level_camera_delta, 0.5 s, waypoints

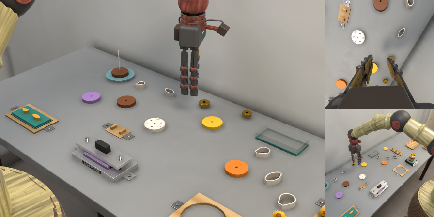R 63 640 1200, -1 100 -1, 29 2 96, 46. Base. Camera 737, -1 51 86, 100 3 0

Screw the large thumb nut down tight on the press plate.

R542549541501494499500
